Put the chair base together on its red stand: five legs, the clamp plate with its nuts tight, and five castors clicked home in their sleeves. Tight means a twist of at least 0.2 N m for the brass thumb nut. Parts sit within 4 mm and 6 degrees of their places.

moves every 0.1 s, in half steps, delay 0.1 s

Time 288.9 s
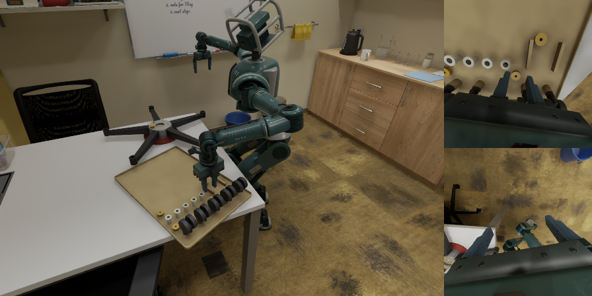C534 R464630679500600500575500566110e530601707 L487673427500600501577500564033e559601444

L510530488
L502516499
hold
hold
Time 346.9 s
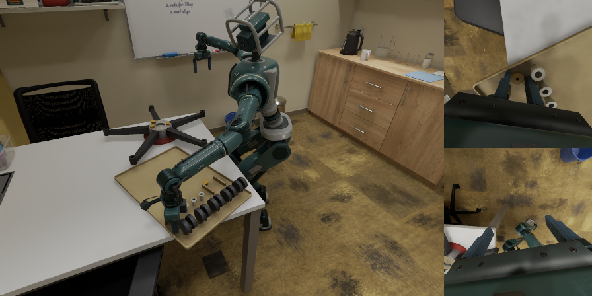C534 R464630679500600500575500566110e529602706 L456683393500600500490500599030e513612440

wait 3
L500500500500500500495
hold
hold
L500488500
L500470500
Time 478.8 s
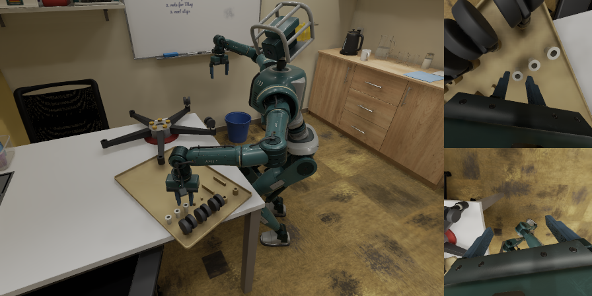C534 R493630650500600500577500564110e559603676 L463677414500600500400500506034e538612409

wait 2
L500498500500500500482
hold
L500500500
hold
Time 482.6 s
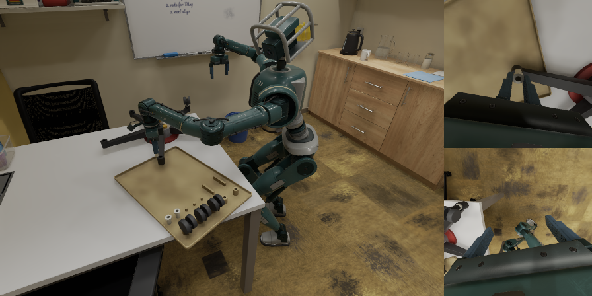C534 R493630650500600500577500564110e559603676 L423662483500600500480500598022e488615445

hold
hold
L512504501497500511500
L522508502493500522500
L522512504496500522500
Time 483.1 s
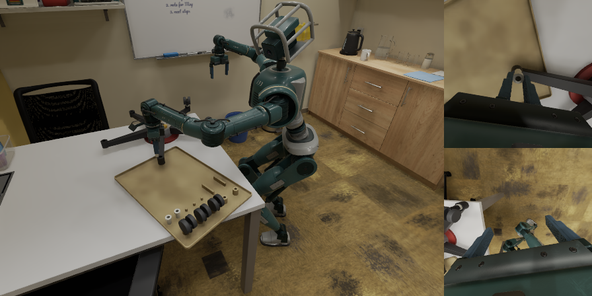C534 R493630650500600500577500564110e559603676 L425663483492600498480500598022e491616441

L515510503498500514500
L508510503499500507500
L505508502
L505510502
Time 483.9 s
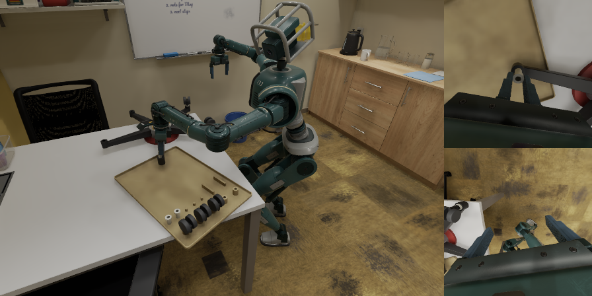C534 R493630650500600500577500564110e559603676 L427665484491600498480500598022e493617439

L493512499503500480500
L495514498502500487500
hold
hold
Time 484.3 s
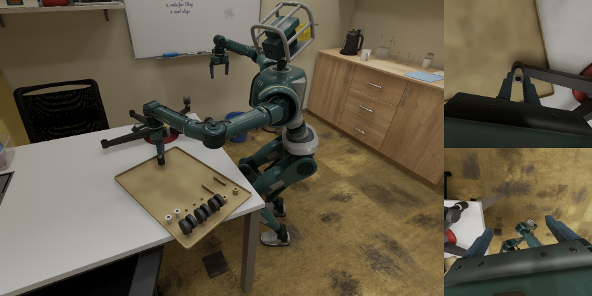C534 R493630650500600500577500564110e559603676 L426665483500600500479500598021e490617443

hold
L500506500497500511500e511492483
L503498501495500521500
L504496503496500522500
L501500502497500515500
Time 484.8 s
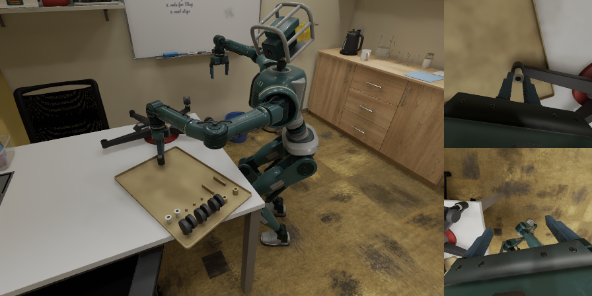C534 R493630650500600500577500564110e558604676 L427664484490599498480500598021e493616439

L501502502
L503504501
L503506501
L503506501502500495500
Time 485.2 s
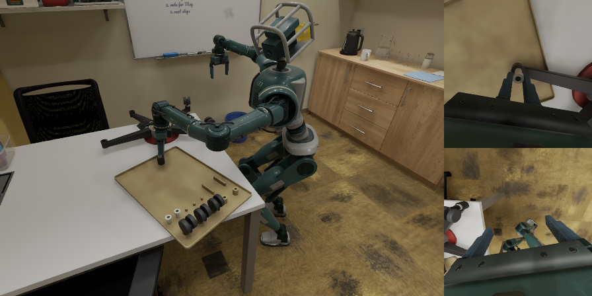C534 R493630650500600500577500564110e558604676 L427665484485599497479500598021e494616437

L500508500503500489500
L496508500503500485500
L494504501504500482500
L493504499504500482500
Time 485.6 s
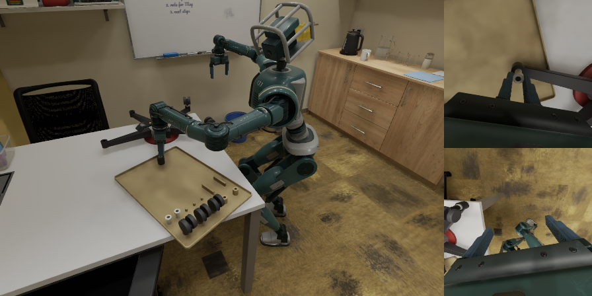C534 R493630650500600500577500564110e558604676 L427666484493600499479500598021e491616441

hold
L497502499501500497500
L498500501
hold
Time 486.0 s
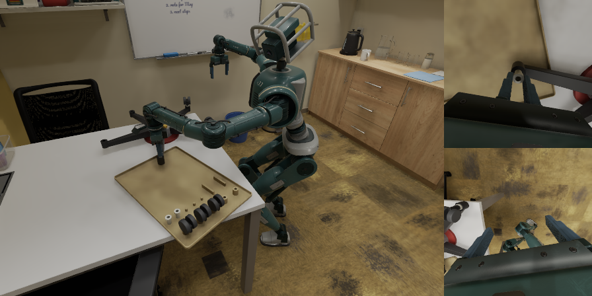C534 R493630650500600500577500564110e558604676 L426666484501600500479500598021e490616443

hold
L497510499
L497518499
L499524498
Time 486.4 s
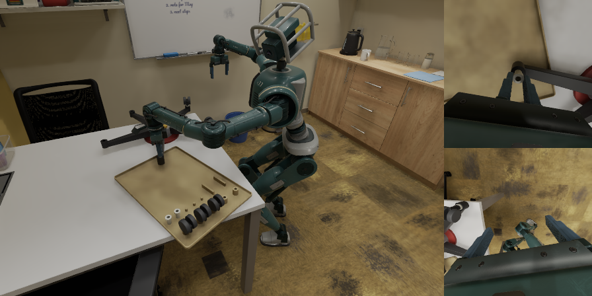C534 R493630650500600500577500564110e558604676 L426668484500600500479500598022e490617443

L499522498
L499514498
hold
hold
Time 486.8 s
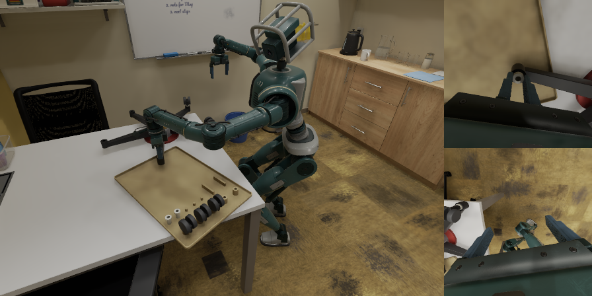C534 R493630650500600500577500564110e558604676 L426670483500600500479500598021e490618443

L500500500
hold
hold
hold
L500502500500500500511
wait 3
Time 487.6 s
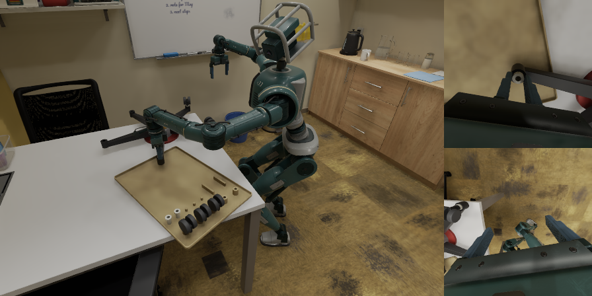C534 R493630650500600500577500564110e558604676 L426670484500600500479500598032e490618443

L499498498
L499490498
L504474495500496500500
L515456485500488500500
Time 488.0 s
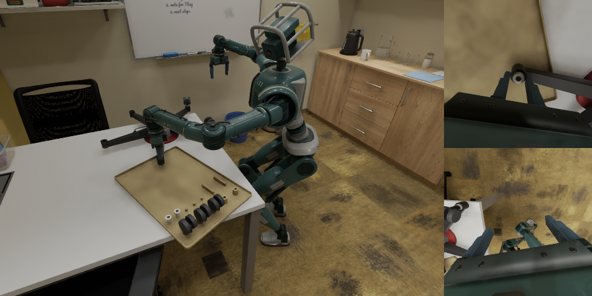C534 R493630650500600500577500564110e558604676 L426669483500600500479500598032e490617443

L531450468500472500503
L552460444500450500500
L572474422500430500504
L584486407502418499500
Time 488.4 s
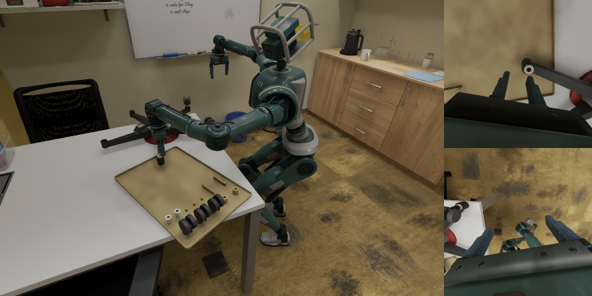C534 R493630650500600500577500564110e558604676 L434660474499600500454500589039e499615431

L587490403501414497505
L589492402501412497500
L591492401501412497504
L591492401502412499500
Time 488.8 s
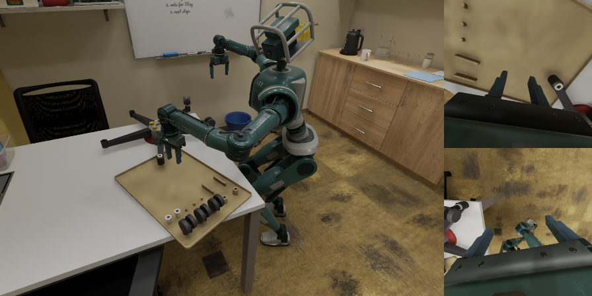C534 R493630650500600500577500564110e558604676 L452657454499600500411500545048e520614416

L591492401502412499503
L589492402501412497500
L589492402501412497500
L589494402501412497500e612482485
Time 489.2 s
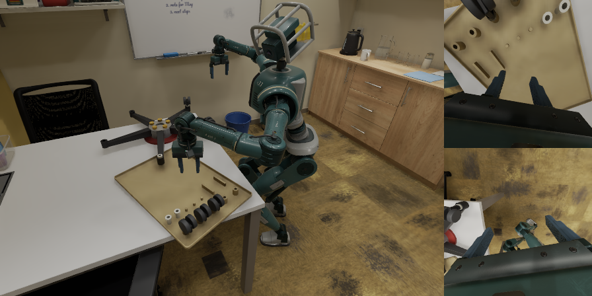C534 R493630650500600500577500564110e559604676 L470656433500600500401500484051e545610408

L584498409499418498500e601488495
L570510426499432498500e580492501
L550522445499450498500e558494504
L526526468500472500500
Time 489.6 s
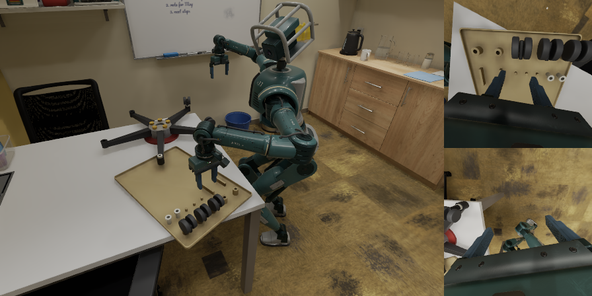C534 R493630650500600500577500564110e558604676 L486656416500600500424500435051e563608408

L510522488500490500500
hold
hold
L500500500500500500500
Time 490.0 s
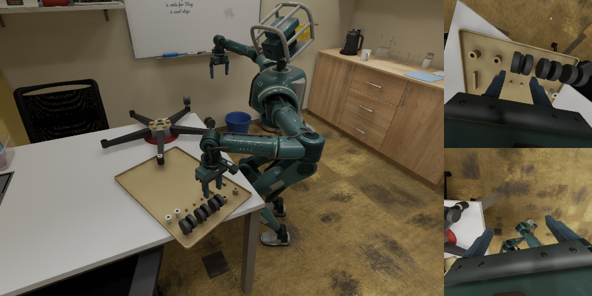C534 R493630650500600500577500564110e558604676 L489660413500600500430500429051e564607408

hold
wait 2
L500516496
L501532493
L502542495
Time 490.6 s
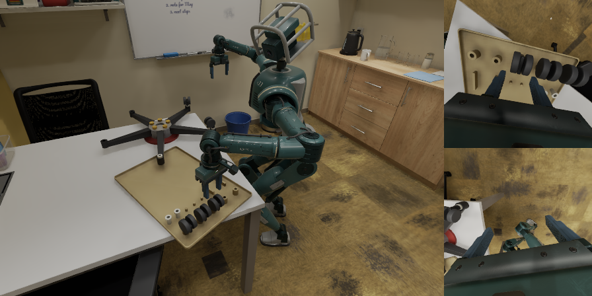C534 R493630650500600500577500564110e558604676 L489662412500600500430500429051e564607408

L502542499
L500542500
L498538501
L500524500
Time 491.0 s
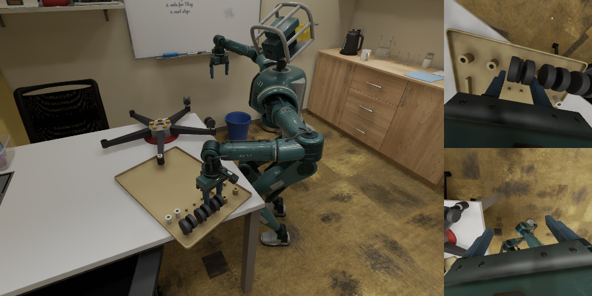C534 R493630650500600500577500564110e558604676 L489671412500600500430500429051e564607408

hold
hold
L500500500500500500485
hold
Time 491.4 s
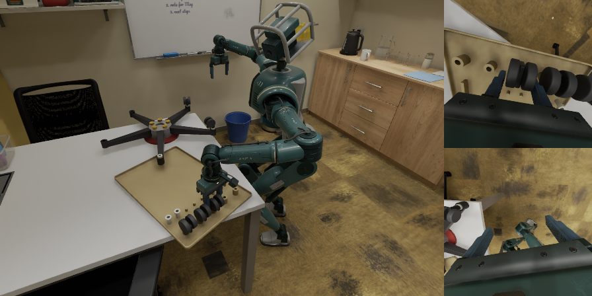C534 R493630650500600500577500564110e558604676 L489673412500600500430500429050e564607408

hold
hold
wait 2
L500488500500500500490
L498472501
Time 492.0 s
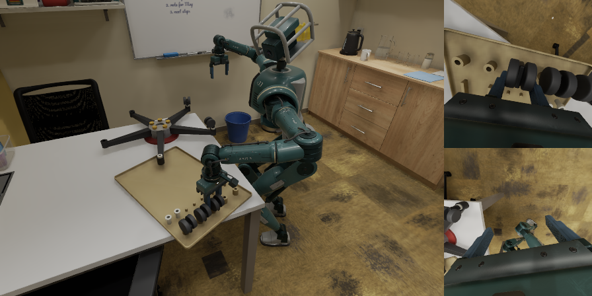C534 R493630650500600500577500564110e558604676 L489672412500600500430500429043e564607408

L497450504500504500500
L490438512500512500500
L473442530501534502500
L457454547500558500500
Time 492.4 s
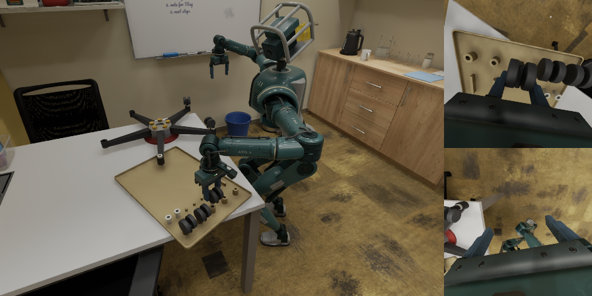C534 R493630650500600500577500564110e558604676 L486661415500600500423500437043e562607408

L439470565497582499500
L430482577497596499500
L424488584498602501500
L422488583498604501500
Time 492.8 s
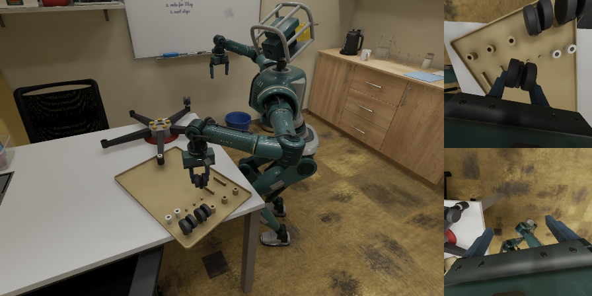C534 R493630650500600500577500564110e558604676 L473656430500600499400500497043e544610408

L423486583498604501500
Re500502500 L424486584498604501500e402506528
L423486585499602503500
L422486583499602503500
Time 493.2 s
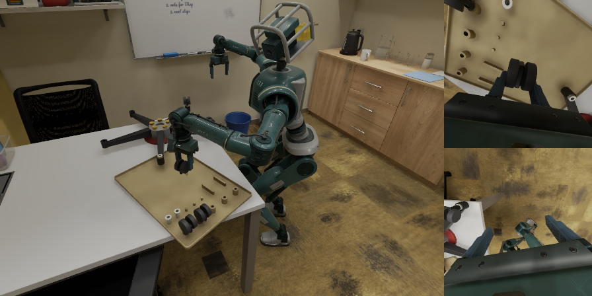C534 R493630650500600500577500564110e558604676 L457654448499600498425500566043e523612414

L423490583499604503500
L423488585500604504500
L423486585500604504500e417494561
L424486584500602504500e421486566
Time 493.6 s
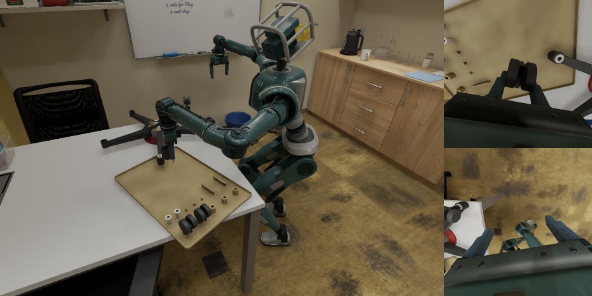C534 R493630650500600500577500564110e558604676 L441651466497600500490500599043e505612426

L424488584500602504500
L427492581500600504500
L437506569499586503500
L452520552499566503500
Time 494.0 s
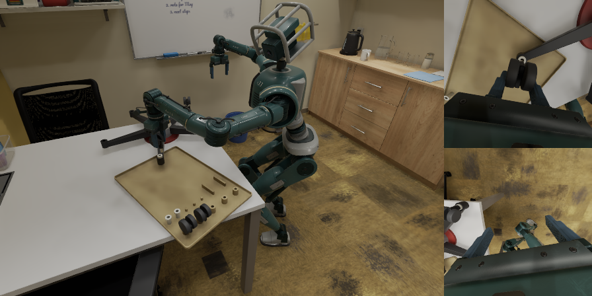C534 R493630650500600500577500564110e558604676 L426650483497600503556500583043e491611442

L473526530501538502500
L489524513501516502500
L496514502
L500506500500502500500
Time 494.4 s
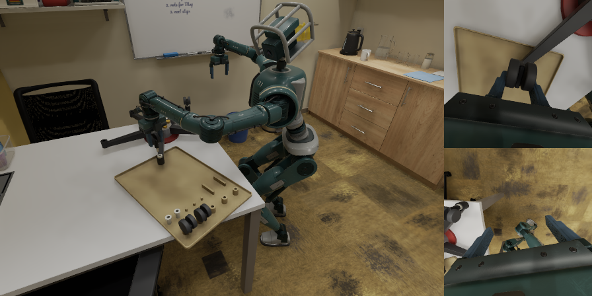C534 R493630650500600500577500564110e558604676 L422655487496600504570500572043e488613446

hold
hold
hold
L510506488
L518512477498500501500
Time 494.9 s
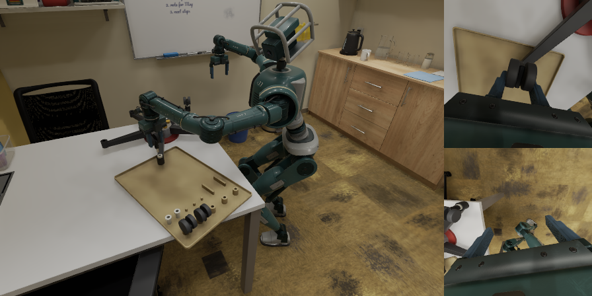C534 R493630650500600500577500564110e558604676 L422655487497600504570500571043e488613445

L515516481
L507516492
L502516499
L499514498
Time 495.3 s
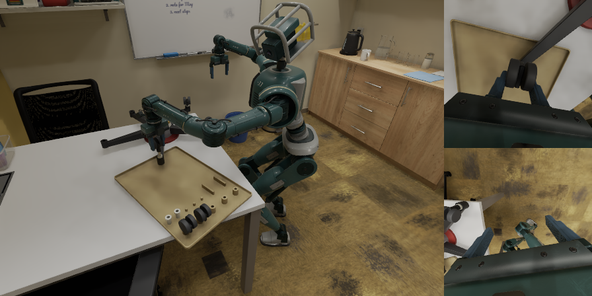C534 R493630650500600500577500564110e558604676 L425659484496600503570501571043e490615442

L500510500
hold
hold
hold
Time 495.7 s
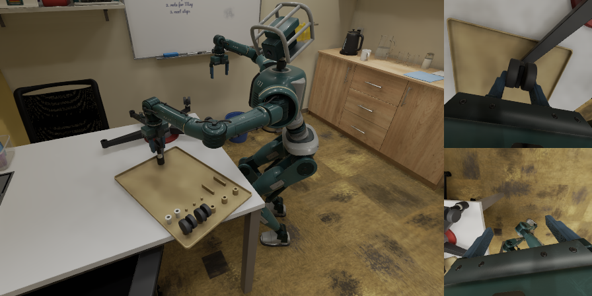C534 R493630650500600500577500564110e558604676 L425660484496600503570501571043e490615442

L500512500
L500524500e503502496
Re502494499 L500524500
L499514498
L499516498
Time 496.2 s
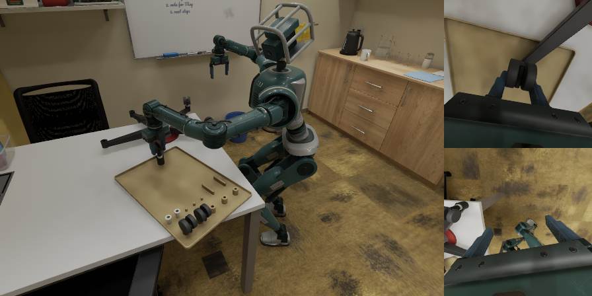C534 R493630650500600500577500564110e559603676 L425664484496600503570501571043e491615442

L500522500
L500524500
L500528500
hold
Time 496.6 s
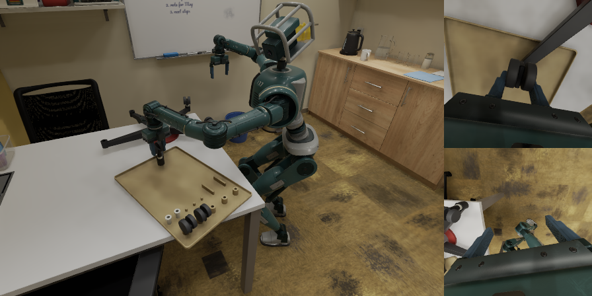C534 R493630650500600500577500564110e559603676 L425665484496600503570501571043e491616442

hold
hold
L500516500
L500506500
L500496500
